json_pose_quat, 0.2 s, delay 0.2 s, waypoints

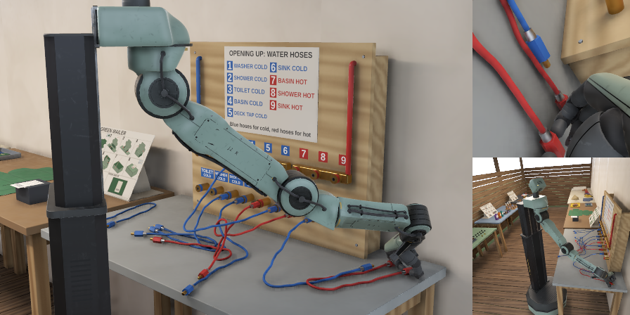R 804 95 2, 50 7 -87, -15 99 0, 10, tips 23 34 127, 24 74 129, 8 52 89, -14 48 79. Base. Camera -115 -1353 683, 26 95 -20, 96 -26 -1
{"arm": {"position": [0.804, 0.095, 0.002], "rotation": [0.259, -0.071, 0.963, 0.020], "gripper": 0.010, "thumb": [0.023, 0.034, 0.127], "index": [0.024, 0.074, 0.129], "middle": [0.008, 0.052, 0.089], "ring": [-0.014, 0.048, 0.079]}, "base": [0.000, 0.000, 0.000]}

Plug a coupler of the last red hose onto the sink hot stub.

{"arm": {"rotation": [0.258, -0.072, 0.963, 0.016], "gripper": 0.000, "thumb": [0.024, 0.050, 0.123], "index": [0.027, 0.060, 0.124], "middle": [0.008, 0.052, 0.079], "ring": [-0.014, 0.049, 0.072]}, "base": [0.000, 0.000, -0.001]}
